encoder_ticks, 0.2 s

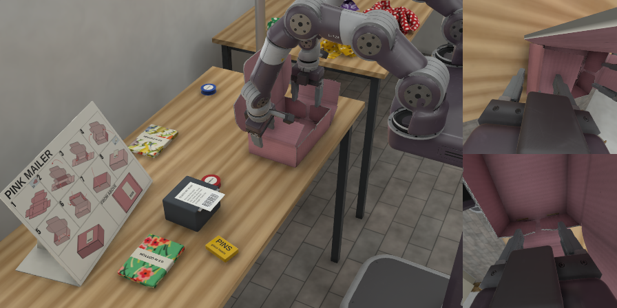R joints -10 49 21 85 0 25 -81, 485 -115 85, 1 0 -100, 100 1 1, 72. L joints 6 49 20 88 59 30 -62, 505 141 97, 14 -42 -90, -7 -91 41, 60. Torso joints 786. Base. Camera -181 1364 1076, 44 -67 -60, -85 -52 -5
1938,2600,2286,3015,2049,2331,1127,72,2118,2609,2280,3048,2720,2391,1339,60,786,0,0,2048

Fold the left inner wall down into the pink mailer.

1939,2618,2287,3004,2053,2331,1122,74,2097,2619,2275,3046,2705,2359,1369,60,785,0,0,2048
